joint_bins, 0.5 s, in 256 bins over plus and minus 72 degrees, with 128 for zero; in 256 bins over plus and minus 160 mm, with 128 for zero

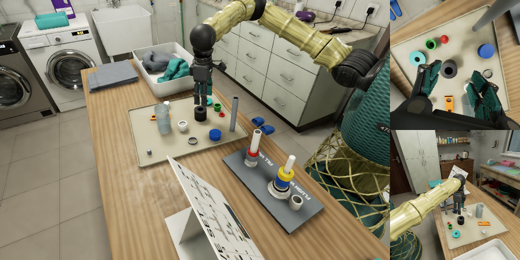R joints 154 68 32 104 -70 -89 80, 643 -528 134, 0 1 -100, 82 57 0, 67. Torso joints 456. Camera 1102 39 612, -43 -60 -67, -79 61 -3

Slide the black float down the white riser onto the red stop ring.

125 133 125 129 122 132 126 153 129
